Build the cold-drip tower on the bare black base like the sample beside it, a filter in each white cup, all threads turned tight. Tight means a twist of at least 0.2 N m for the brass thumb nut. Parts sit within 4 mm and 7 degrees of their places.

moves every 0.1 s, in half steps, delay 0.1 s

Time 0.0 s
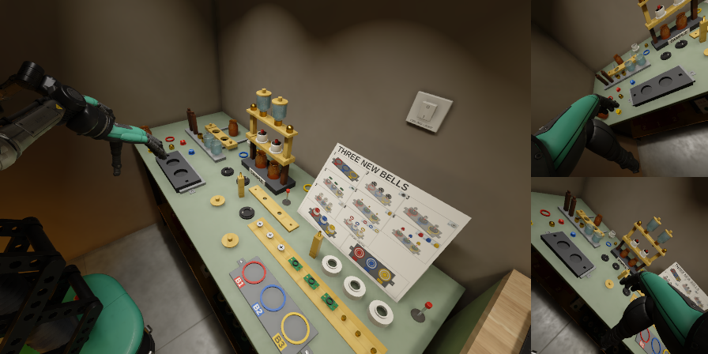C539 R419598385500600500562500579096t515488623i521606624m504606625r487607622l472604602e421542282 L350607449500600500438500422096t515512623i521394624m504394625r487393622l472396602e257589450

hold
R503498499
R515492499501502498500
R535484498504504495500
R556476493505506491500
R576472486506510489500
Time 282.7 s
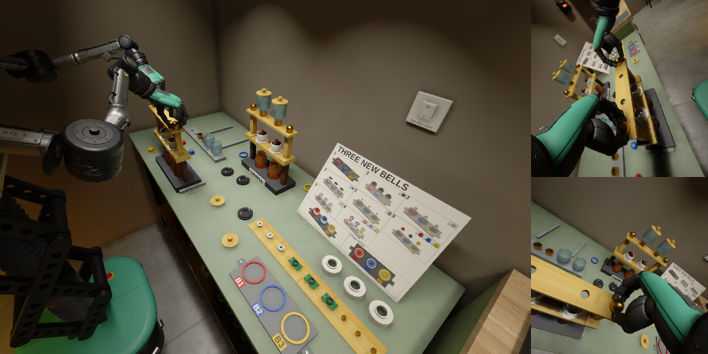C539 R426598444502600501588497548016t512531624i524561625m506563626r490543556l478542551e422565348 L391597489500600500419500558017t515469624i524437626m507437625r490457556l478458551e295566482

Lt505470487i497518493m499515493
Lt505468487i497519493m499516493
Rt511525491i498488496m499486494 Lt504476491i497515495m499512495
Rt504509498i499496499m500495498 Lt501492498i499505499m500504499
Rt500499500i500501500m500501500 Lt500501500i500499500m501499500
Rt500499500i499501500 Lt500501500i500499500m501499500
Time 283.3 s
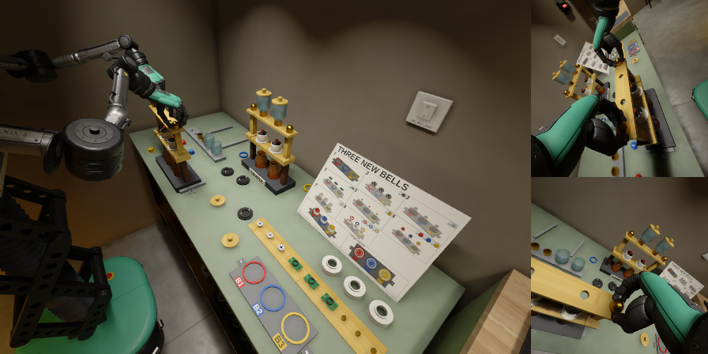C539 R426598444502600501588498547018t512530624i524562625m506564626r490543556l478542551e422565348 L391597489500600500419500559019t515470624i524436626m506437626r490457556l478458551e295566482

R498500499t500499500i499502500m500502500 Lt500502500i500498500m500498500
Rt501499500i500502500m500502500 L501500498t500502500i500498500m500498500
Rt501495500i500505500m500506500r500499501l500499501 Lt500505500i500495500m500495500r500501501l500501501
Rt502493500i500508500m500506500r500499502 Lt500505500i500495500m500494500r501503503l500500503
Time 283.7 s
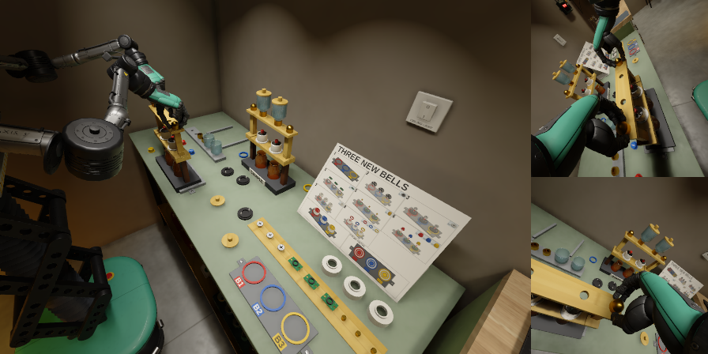C539 R426598444502600501589498546023t512528624i524565625m506566626r490543556l478542551e422565349 L391597489500600500419500558024t515473624i524433626m506434626r490457556l478458551e295566482

Rt502495500i500506500m500504500r500498506l501498505 Lm500496499r500502506l500501504
Rt502498500i500502500r500499504l501499504 Ll501502506
Rr500499507l501498504 L500498500500494500500r500500503l501502503
Rt501501500r500499505l500499504 L500498500500464500500r500500502l500501502
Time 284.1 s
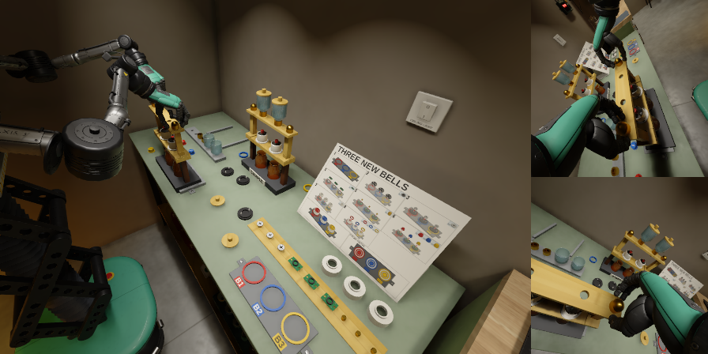C539 R426598443502600501589498546034t514522624i524571625m506571626r490541561l479540555e422565349 L391597488500600500419500558033t515477624i524429626m506429625r490460562l478460556e295566482

Rl500500504 L499498502500432500500r500500502l500500502
L498498499501416498500r500500502
Rr500500501 L499498497501412498500r500500502
L499500497498412499500r500500502
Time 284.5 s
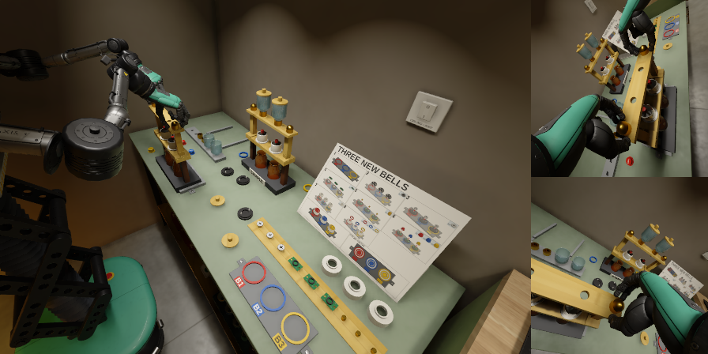C539 R426598444502600501589498546033t515523624i524571625m506571626r490540565l478539559e422565349 L391597489500600501401500513033t515477624i524429626m506429625r490460564l478460559e287566482

L501500498498418499500r500500502l501501501
L503498499501448498500
L503498499501480498500
hold
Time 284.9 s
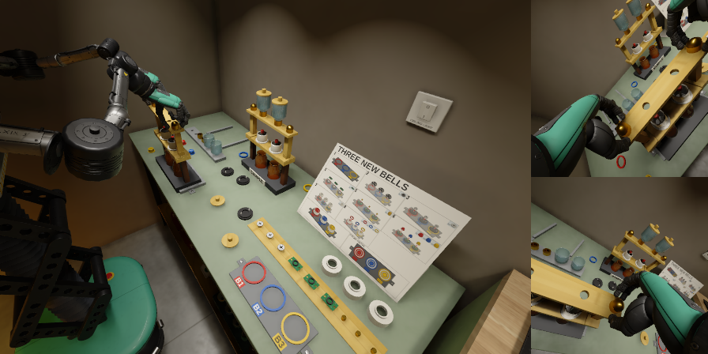C539 R426598443502600501589498546033t515523624i524571625m506571626r490540566l478539560e422565349 L391597488501600501406501466033t515477624i524429626m506429625r490460566l479461560e284566482

hold
Rt500502500i500497500m500496499 Lt500497500i499505499m500502500
R503500499500502500500t500504500i500495500m500494499 Lt500495500i499507499m500504500
Ri500495500m500494500 L500500500499502502500
R500500500t500504500i500495500m500495500 Lt500496500i500505500m500504500
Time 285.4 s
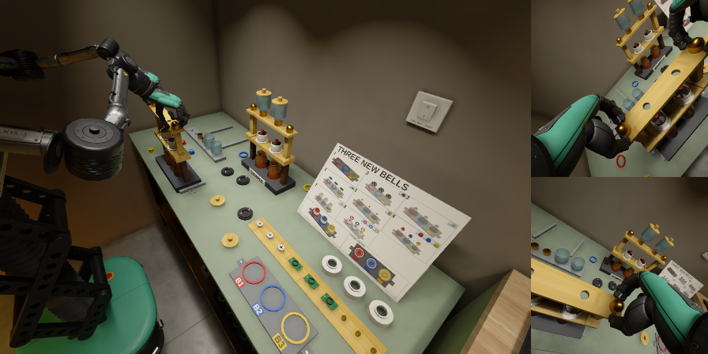C539 R426598443502600501589498546028t515525624i524568625m506568625r490540566l478539560e422565349 L391597488501600500406501466028t515475624i524433625m506431625r490460566l479461560e284566482

R498498499500502500500t500503500i500495500m500495500 L498500499500502500500t500499500i500504500m500504500
Rt500503500i500495500m500495500 Lt500501500i500499500m500504500
Rt500504499i499497499m500498499 Lm500504500
R500500500t502518495i498492497m500493496r500500498l501500498 L500500500500502500500m500504500
